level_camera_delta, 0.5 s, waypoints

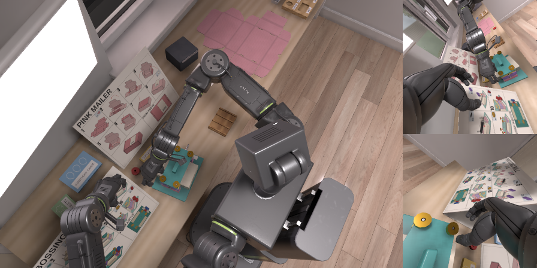R -150 1051 257, 0 100 -1, -67 0 -74, 42, tips 15 7 105, 20 62 105, 5 63 105, -8 33 54, -18 34 47. L -227 854 160, 0 100 0, -17 0 -99, 40, tips 12 -13 104, 20 -66 105, 6 -66 105, -8 -34 55, -18 -33 50. Base. Camera 1178, 2 92 38, 100 -2 0

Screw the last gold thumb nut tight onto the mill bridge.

R515500501496429500492t498508500i500500500m500500500r500500501l501499503 L499500500500500500499t500501500i500500500m500500500r500500500l500500500 B500500500
